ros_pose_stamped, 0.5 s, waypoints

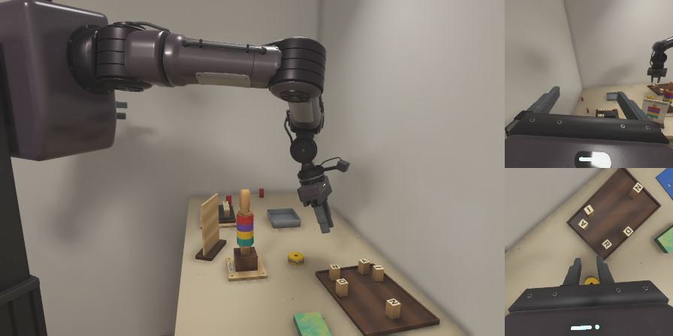R 435 -503 123, 1 -33 -94, -100 -3 0, 29. L 451 217 399, 70 -71 -7, -70 -67 -24, 110. Base. Camera -397 -720 475, 86 45 -23, 46 -89 0
right_pose: {position: {x: 0.4353, y: -0.5027, z: 0.1235}, orientation: {x: 0.707, y: -0.687, z: 0.119, w: 0.117}}
right_gripper: {position: 0.0288}
left_pose: {position: {x: 0.4512, y: 0.2166, z: 0.3989}, orientation: {x: 0.636, y: -0.362, z: 0.656, w: 0.186}}
left_gripper: {position: 0.1100}
base: {forward: 0.0000, left: 0.0000, turn_left: 0.000}

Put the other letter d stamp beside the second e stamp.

right_pose: {position: {x: 0.3684, y: -0.5518, z: 0.1122}, orientation: {x: 0.471, y: -0.873, z: 0.057, w: 0.111}}
left_pose: {position: {x: 0.4512, y: 0.2164, z: 0.3989}, orientation: {x: 0.636, y: -0.362, z: 0.656, w: 0.186}}
base: {forward: 0.0000, left: 0.0002, turn_left: 0.000}
